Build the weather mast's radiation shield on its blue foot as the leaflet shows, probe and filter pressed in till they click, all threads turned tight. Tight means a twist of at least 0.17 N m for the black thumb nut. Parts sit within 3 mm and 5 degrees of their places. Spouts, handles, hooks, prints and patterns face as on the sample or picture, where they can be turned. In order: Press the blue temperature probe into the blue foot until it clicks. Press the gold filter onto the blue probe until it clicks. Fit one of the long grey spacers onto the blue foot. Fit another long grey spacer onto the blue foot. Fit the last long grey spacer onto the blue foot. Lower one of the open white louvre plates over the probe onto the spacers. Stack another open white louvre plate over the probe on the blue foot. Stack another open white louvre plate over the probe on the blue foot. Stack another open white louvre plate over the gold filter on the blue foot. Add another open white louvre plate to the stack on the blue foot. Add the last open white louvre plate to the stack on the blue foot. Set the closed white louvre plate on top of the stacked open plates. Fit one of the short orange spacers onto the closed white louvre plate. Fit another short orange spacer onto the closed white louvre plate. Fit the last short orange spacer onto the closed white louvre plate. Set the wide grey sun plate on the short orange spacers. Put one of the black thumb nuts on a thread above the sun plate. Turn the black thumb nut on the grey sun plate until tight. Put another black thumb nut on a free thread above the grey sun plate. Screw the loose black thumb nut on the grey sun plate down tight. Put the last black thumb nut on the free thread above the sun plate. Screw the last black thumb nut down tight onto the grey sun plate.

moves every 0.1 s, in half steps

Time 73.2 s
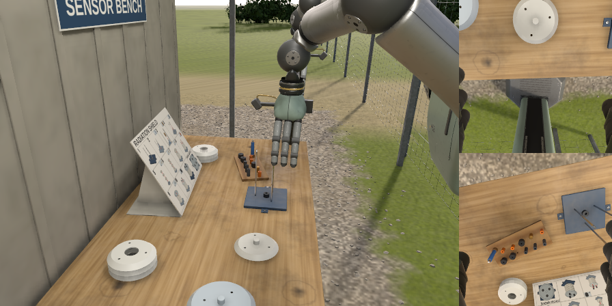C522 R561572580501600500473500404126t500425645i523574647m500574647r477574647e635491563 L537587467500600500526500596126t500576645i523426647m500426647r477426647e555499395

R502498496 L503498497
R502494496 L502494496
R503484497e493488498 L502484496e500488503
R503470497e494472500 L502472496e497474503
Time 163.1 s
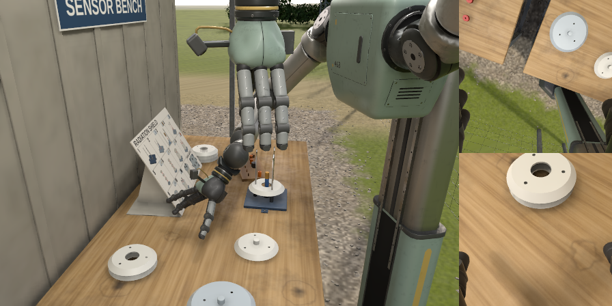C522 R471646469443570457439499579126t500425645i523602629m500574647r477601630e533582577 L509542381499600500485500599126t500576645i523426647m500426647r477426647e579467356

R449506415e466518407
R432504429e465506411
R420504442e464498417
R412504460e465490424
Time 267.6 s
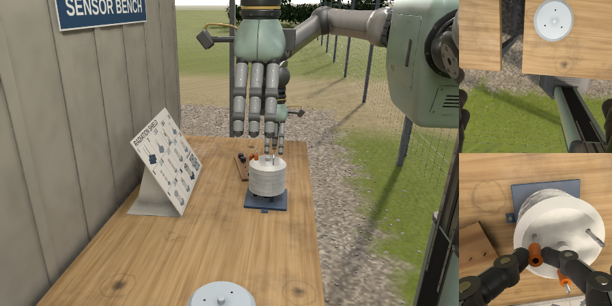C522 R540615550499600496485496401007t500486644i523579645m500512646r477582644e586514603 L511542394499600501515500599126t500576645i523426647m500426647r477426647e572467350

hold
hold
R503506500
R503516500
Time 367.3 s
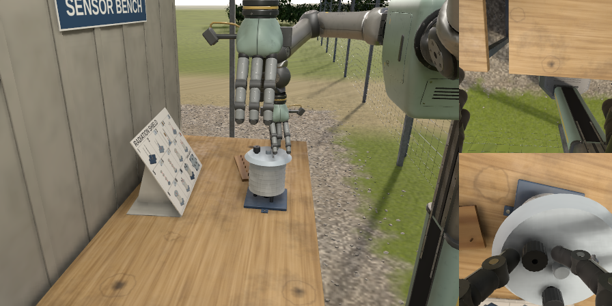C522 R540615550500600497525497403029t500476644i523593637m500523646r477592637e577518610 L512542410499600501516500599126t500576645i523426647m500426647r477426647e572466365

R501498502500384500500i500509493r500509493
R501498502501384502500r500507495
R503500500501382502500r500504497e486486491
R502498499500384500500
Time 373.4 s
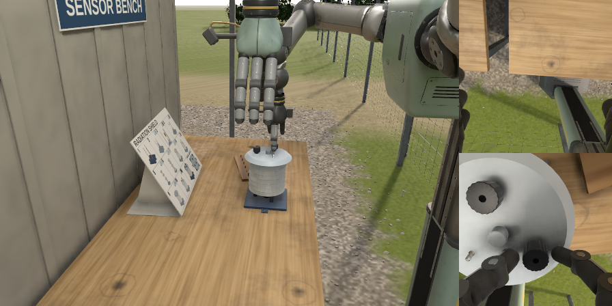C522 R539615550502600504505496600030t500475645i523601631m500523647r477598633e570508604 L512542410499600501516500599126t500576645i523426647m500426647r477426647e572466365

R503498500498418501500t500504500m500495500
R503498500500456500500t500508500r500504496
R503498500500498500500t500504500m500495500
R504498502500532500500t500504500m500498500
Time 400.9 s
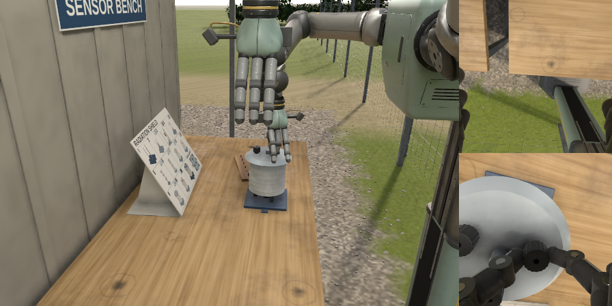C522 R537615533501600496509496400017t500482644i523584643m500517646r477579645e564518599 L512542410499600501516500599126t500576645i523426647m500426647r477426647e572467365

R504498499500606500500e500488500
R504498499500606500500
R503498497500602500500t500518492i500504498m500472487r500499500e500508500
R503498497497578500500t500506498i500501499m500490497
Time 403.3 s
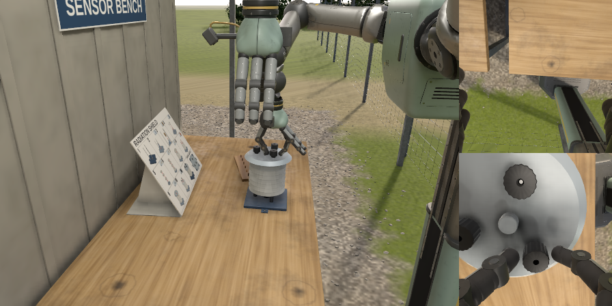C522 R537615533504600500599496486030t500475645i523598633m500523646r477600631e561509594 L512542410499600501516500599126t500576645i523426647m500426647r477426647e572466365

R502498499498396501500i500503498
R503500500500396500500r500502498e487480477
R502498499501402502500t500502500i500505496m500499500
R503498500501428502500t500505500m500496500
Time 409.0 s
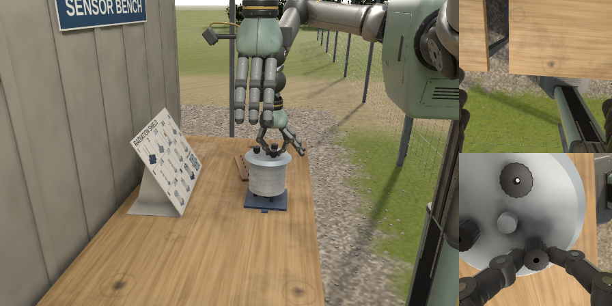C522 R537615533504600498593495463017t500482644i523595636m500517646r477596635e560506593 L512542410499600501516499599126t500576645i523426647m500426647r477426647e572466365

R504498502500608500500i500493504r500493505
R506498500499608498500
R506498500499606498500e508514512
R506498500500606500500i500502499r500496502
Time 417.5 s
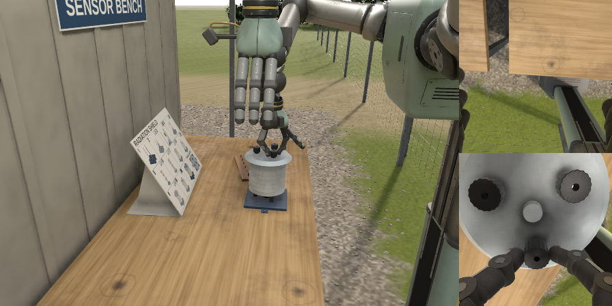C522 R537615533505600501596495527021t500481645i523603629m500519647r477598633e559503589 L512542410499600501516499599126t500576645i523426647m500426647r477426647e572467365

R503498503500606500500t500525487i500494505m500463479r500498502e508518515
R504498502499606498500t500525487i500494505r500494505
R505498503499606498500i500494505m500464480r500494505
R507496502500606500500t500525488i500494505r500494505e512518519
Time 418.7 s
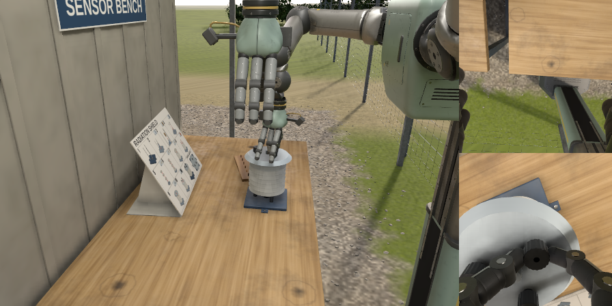C522 R537615533498600497447496415017t500482644i523581644m500518646r477590640e564515599 L512542410499600501516500599126t500576645i523426647m500426647r477426647e572467365

R505496496500606500500t500522489m500467483
R503496495500586500500t500510496i500499500m500484494
R503496495498556501500t500499500i500502499m500499500
R502496496498530501500m500501500
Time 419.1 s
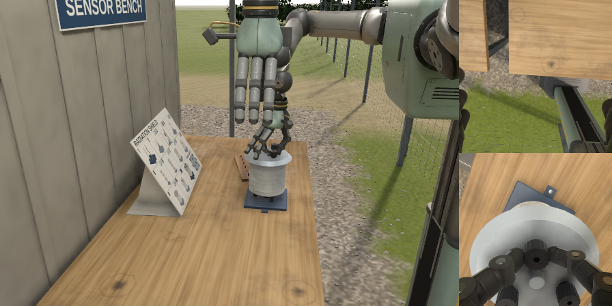C522 R537615533496600499407496463019t500481645i523579644m500518646r477590640e563516598 L512542410499600501516500599126t500576645i523426647m500426647r477426647e572467365

hold
R503498497t500500499i500501500
Rt500499500m500501500
R502498499500500500500t500497500m500503500
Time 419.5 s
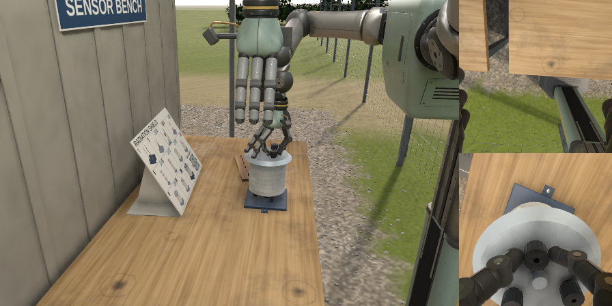C522 R537615533496600499406495467023t500479645i523582644m500520646r477590640e563516598 L512542410499600501516500599126t500576645i523426647m500426647r477426647e572467365

Rt500497500
R503498500500482500500
R504498502500448500500m500500499e501492502
R503500503500416500500t500498500i500510494m500501500r500506495
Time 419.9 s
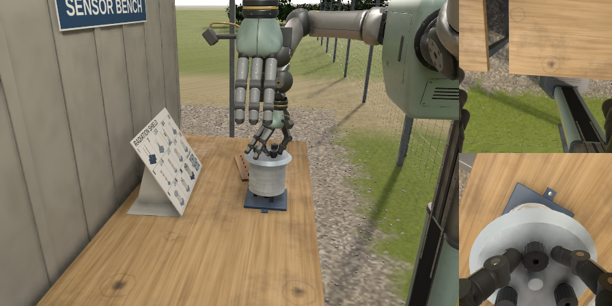C522 R537615532496600498413496451028t500477645i523582644m500522646r477590640e564516598 L512542410499600501516499599126t500576645i523426647m500426647r477426647e572467365

R501498502501394502500i500513492r500509493e500488500
R503500503501386502500i500513491r500507495
R501498502500380500500i500512491r500506495e497482497
R501498502500382500500i500509493
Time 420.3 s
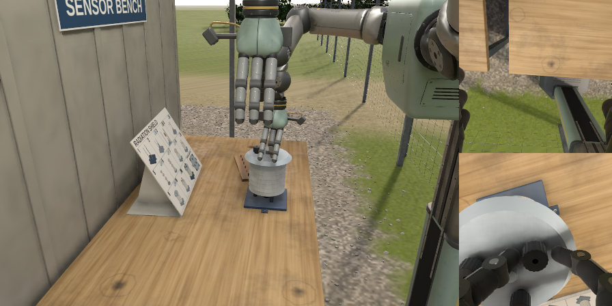C522 R537615533499600496478496403030t500475645i523595635m500523646r477595635e564513598 L512542410499600501516500599126t500576645i523426647m500426647r477426647e572467365

R501498502500384503500i500507494r500505495e495484491
R501500502500380503500r500506495
R503498500500382500500i500502498e488480484
R501498502500382500500r500503497
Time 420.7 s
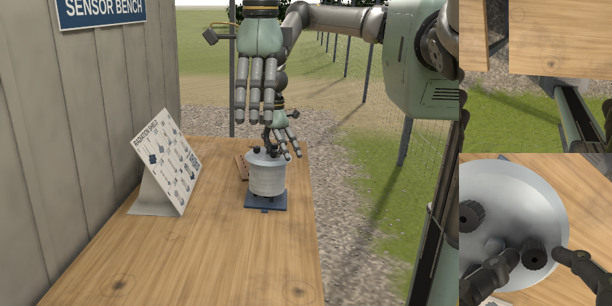C522 R537615533503600496561495421030t500475645i523602630m500523646r477601630e562509596 L512542410499600501516500599126t500576645i523426647m500426647r477426647e572467365

R500500500501382502500r500501499
R502500499501382502500e485478476
R502498499501380502500
R503498500501382502500e487472477
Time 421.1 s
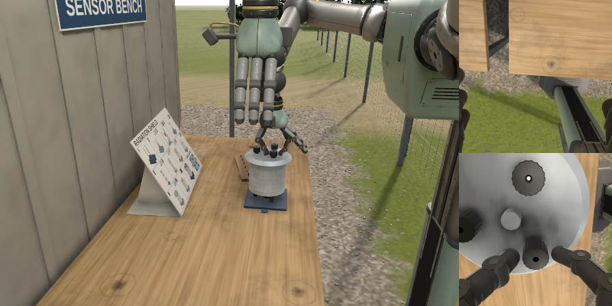C522 R537615533504600500600496497030t500475645i523602629m500523646r477603629e559504591 L512542410499600501516500599126t500576645i523426647m500426647r477426647e572467365

R503498500500382500500
R503498500500402500500t500503500m500498500
R503500500500440500500t500504500m500496500
R503500500498480501500t500504500
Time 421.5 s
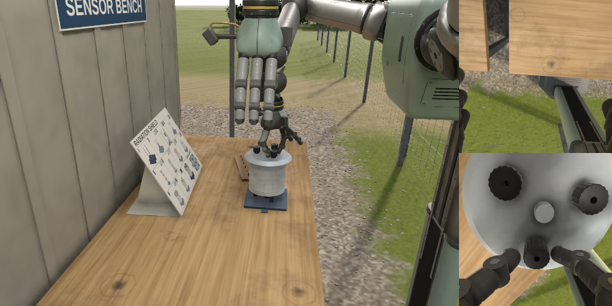C522 R537615533504600503578495562027t500477645i523602629m500522646r477603629e557500587 L512542410499600501516499599126t500576645i523426647m500426647r477426647e572467365

R503498503498518501500t500504500m500496500
R503498503500554500500t500504500m500501500
R504498502500584500500t500504500e505514512
R504500502500600500500t500504499i500499501m500492498r500499501
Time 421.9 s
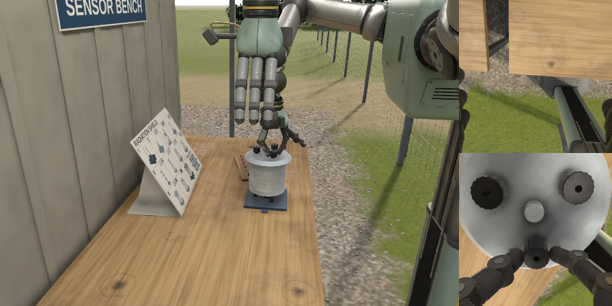C522 R537615533504600501595496531023t500480645i523602629m500521646r477603629e558502589 L512542410499600501516500599126t500576645i523426647m500426647r477426647e572467365

R503500503499606498500t500513494i500497503m500477491r500495504
R504500505499608498500t500522489i500495504m500465482r500494505e509520516
R504498505500606500500t500524488i500494505m500465481r500494505
R505498506500608500500t500525488i500494505m500465481r500494505
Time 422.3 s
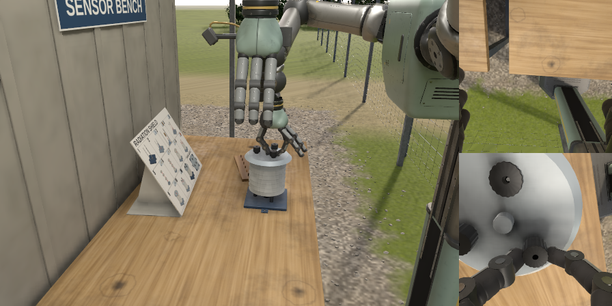C522 R536615532503600498589496454017t500482644i523598633m500516645r477597633e561507593 L512542409499600501516499599126t500576645i523426647m500426647r477426647e572466365

R507498505499608498500i500494505r500494505
R508498503499606498500i500493505m500466481r500493505e510518515
R508498503499606498500i500493504r500493504e507512508
R510498502500606497500i500493504r500493504e505514509
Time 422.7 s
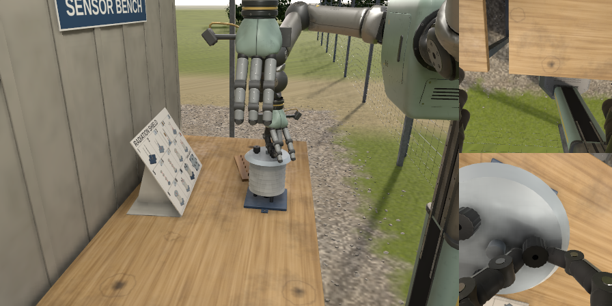C522 R536615533501600495528495404017t500482644i523590638m500516645r477590639e563510597 L512542410499600501516500599126t500576645i523426647m500426647r477426647e572467364

R511498501500608497500i500493504r500493504e504514507
R510498499499606498500i500493504r500493504
R510498496499606498500i500493504r500493503
R510496496499606498500i500493503
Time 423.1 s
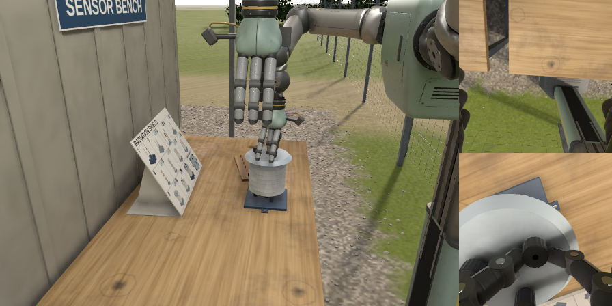C522 R536615533498600496450496414017t500482644i523583643m500516645r477582643e564514598 L512542410499600501516500599126t500576645i523426647m500426647r477426647e572467364

R509498495499606498500r500496502e496510495 Le494500505
R508498493500590500500t500513495i500499500m500481492r500500501
R506496492500564500500t500499500i500504498m500499500r500502499
R506498492500534500500m500500499
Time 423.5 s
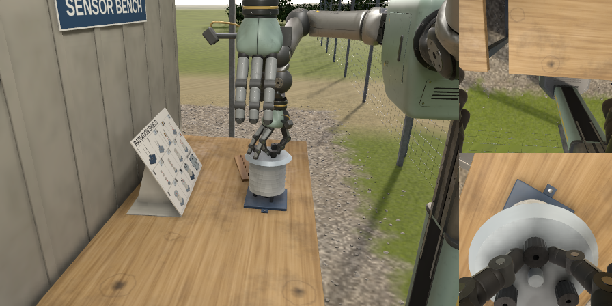C522 R537615534496600499408496462018t500481644i523579644m500518646r477580645e563516598 L512542410499600500516500599126t500576645i523426647m500426647r477426647e572467365

R505498493t500499500i500503499m500500499
Rt500499500
Rm500499500r500501500
Rt500497500m500501500
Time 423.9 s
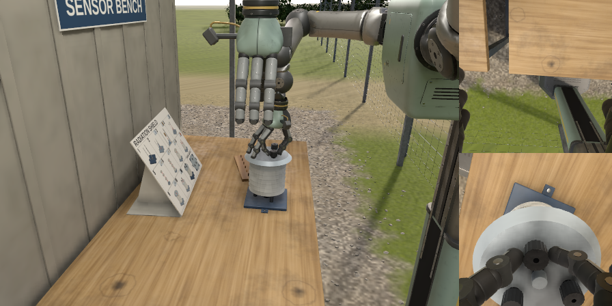C522 R537615533496600499406496467023t500479645i523582643m500520646r477581643e563516597 L512542410499600501516500599126t500576645i523426647m500426647r477426647e572467365

R503498500498500501500m500502500
R503498500498494501500
R501498502500466500500i500506497r500506497
R501498502500432500500t500499500i500512493m500502500r500513492
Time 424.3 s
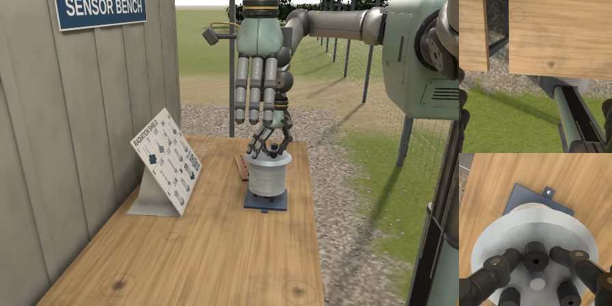C522 R537615532496600498410495458027t500477645i523583643m500521646r477583643e563516598 L512542410499600501516500599126t500576645i523426647m500426647r477426647e572467365

R501500502500404500500t500499500i500515491r500513491e501486502
R503500503501388502500t500499500i500512491m500502501r500512492
R504498502501384502500t500499500i500509493r500510492
R501498502500384500500i500506495r500507494e497486497
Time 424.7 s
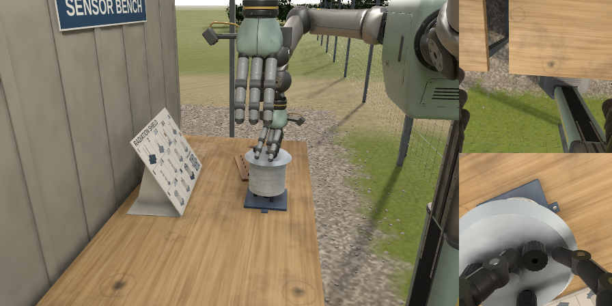C522 R537615533498600496466496406030t500476645i523598633m500523646r477599633e564514598 L512542410499600501516500599126t500576645i523426647m500426647r477426647e572467365

R501498502500382500500t500499500
R501498502501380502500i500502498r500504496e490480485
R503500500501382502500r500504496
R500500500500382500500e487480482
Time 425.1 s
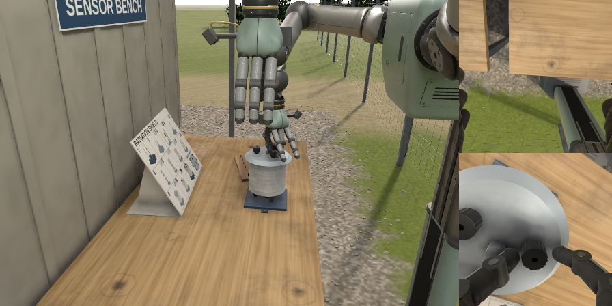C522 R537615533502600496551496414031t500475645i523602630m500524647r477598633e562510596 L512542410499600501516500599126t500576645i523426647m500426647r477426647e572467365

R501498502500382500500
R501498502500382503500
R502498499500382503500r500504496e486476475
R503500500500384500500
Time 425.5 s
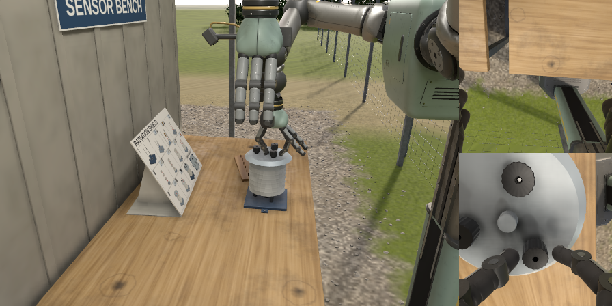C522 R537615533504600499599496486031t500475645i523603629m500524647r477598634e560505592 L512542410499600501516500599126t500576645i523426647m500426647r477426647e572467365

R502498499500382500500
R503498500501390502500t500501500m500498500r500505495
R503498500501420502500t500504500m500495500e491482481
R503500500500458500500m500495500
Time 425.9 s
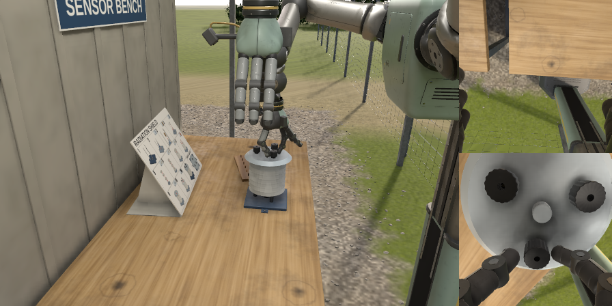C522 R537615533504600503581495559028t500476645i523603629m500522647r477598634e558501587 L512542410499600501516499599126t500576645i523426647m500426647r477426647e572467365

R503498500500500500500t500504500m500495500
R503498503498536501500t500504500m500499500
R503500503498570501500t500504500
R504500502499596498500t500504500e505518512
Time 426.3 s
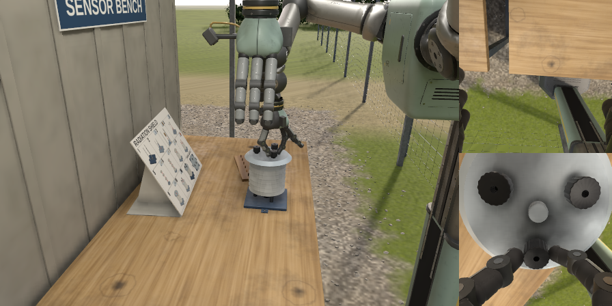C522 R537615533504600501591496540022t500480645i523603629m500520647r477598633e558502589 L512542410499600501516499599126t500576645i523426647m500426647r477426647e572467365

R504498502499606498500t500504499i500499501m500491497
R503498503500606500500t500513494i500495504m500477490r500502498
R504500505500608500500t500522489i500494505m500465481r500499501
R505498503499608498500t500525487i500494505m500463479r500496503e509518513
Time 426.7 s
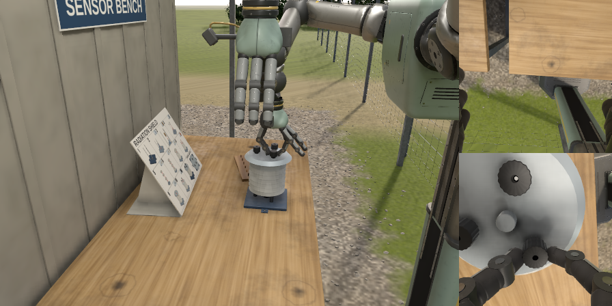C522 R537615533504600498593496463018t500481644i523599632m500517646r477597634e561507593 L512542409499600501516499599126t500576645i523426647m500426647r477426647e572467365

R505498503499608498500i500494505m500464480r500495504
R507498502499606498500i500494505r500495504
R507496502499604498500t500524488i500493505r500495504
R508498501499608498500t500524489i500493504e507516508
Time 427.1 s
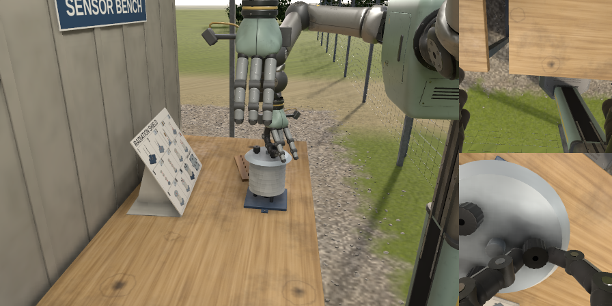C522 R537615533501600495537495407017t500482644i523592637m500517646r477591638e563511597 L512542410499600501516499599126t500576645i523426647m500426647r477426647e572467364

R507498499500606500500t500524488i500494504
R507496499499606498500i500493504
R509498498499606498500i500493504e500514500
R507498496499608498500i500495502e497512497
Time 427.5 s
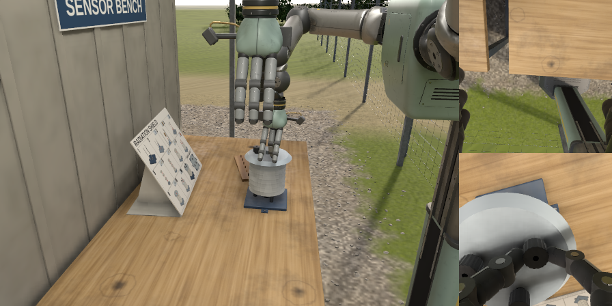C522 R537615533498600496459496409017t500482644i523584642m500517646r477587641e564514598 L512542410499600501516500599126t500576645i523426647m500426647r477426647e572467365

R507496496499606498500i500497502e497512497
R506496495499602498500t500518492m500472487r500501499e495510494
R506498495500578500500t500506498i500501500m500490497
R505496493500548500500t500499500m500499500r500501500
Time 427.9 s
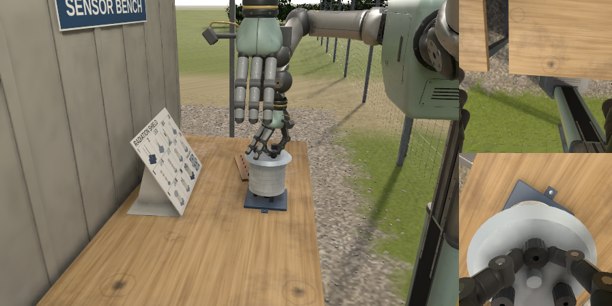C522 R537615533496600499409496458018t500482644i523582644m500518646r477586642e564516598 L512542410499600500516500599126t500576645i523426647m500426647r477426647e572467365

R505496493500522500500i500501499m500500499r500502499
R503498495t500499500m500500499
Rt500499500
Rt500497500m500502500
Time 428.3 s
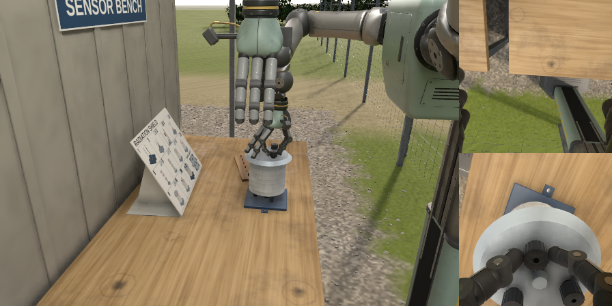C522 R537615533496600499405496468022t500479644i523583643m500519646r477588641e563516597 L512542410499600501516500599126t500576645i523426647m500426647r477426647e572467365

Rt500497500m500503500
R501498502498494501500
R501498502498466501500i500506497r500504497
R504498502500432500500t500499500i500512492m500501500r500509493
